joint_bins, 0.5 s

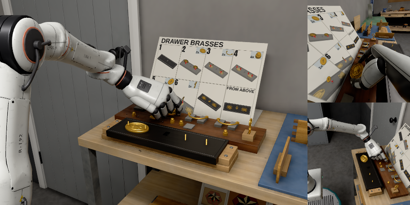R joints -17 15 100 -76 68 130, 726 17 46, 60 0 -80, 0 -100 0, 46, tips 22 20 176, 21 113 178, 9 62 96, -14 57 86, -30 57 77. Torso joints 308. Base. Camera -158 -458 471, 80 47 -37, 50 -87 -3

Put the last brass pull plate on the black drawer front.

131 117 127 132 134 113 59 128 128 128 128 128 128 128 130 124 127 130 125 127 129 125 128 128 128 128
